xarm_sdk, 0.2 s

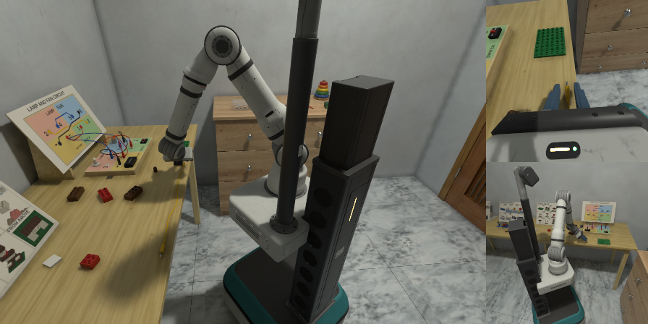R 444 242 38, 64 -41 -65, -54 -84 0, 26. Base. Camera -446 601 567, 68 -53 -51, -61 -79 0
arm.set_servo_cartesian([443.8, 242.5, 37.8, 180.0, -49.5, -32.7])
arm.set_gripper_position(203)
base.move(0.0, 0.0, 0.0)

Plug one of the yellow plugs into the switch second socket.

arm.set_servo_cartesian([444.7, 243.1, 22.6, 179.8, -49.4, -32.8])
base.move(-0.2, 0.0, 0.0)
